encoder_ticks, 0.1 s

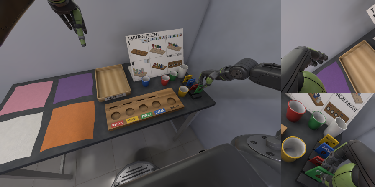R joints 51 101 -66 110 76 -38 24, 400 -502 100, 0 -1 -100, 100 -8 0, 0, tips 15 39 124, 24 54 125, 6 54 125, -10 42 56, -22 42 51. L joints 103 15 -65 72 62 -99 50, 588 51 372, 0 0 -100, -100 0 0, 96, tips 15 12 123, 21 -106 124, 4 -106 125, -13 -107 122, -28 -104 102. Torso joints 437. Base. Head -18 50. Camera 96 -27 552, 61 -20 -77, -31 -95 0
2623,3197,1296,3298,2914,1611,2318,0,15,39,124,24,54,125,6,54,125,-10,42,56,-22,42,51,3215,2214,1304,2871,2750,927,2621,96,15,12,123,21,-106,124,4,-106,125,-13,-107,122,-28,-104,102,437,0,0,2048,1843,2616

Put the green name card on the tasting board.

2634,3210,1321,3306,2947,1581,2295,0,17,53,119,22,46,122,6,47,121,-11,42,56,-22,42,51,3215,2214,1303,2870,2750,927,2621,96,15,12,123,21,-106,124,4,-106,125,-13,-107,122,-28,-104,102,437,0,0,2048,1843,2616
